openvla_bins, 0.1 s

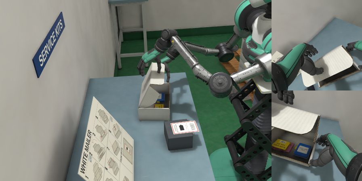R 135 -57 1691, 2 99 13, -98 -1 18, 71, tips 14 4 124, 21 90 125, 4 89 125, -13 89 121, -28 91 108. L 76 -96 1519, 12 83 55, 99 -4 -16, 61, tips 15 -9 124, 21 -85 126, 4 -85 125, -13 -85 122, -27 -87 109. Base. Camera 1830, -7 -83 -55

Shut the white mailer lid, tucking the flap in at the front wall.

128 128 128 128 128 128 148 128 128 128 128 128 128 128 128 128 128 128 128 128 128 128 132 133 131 128 128 128 159 128 128 128 128 128 128 128 128 128 128 128 128 128 128 128 128 128 128
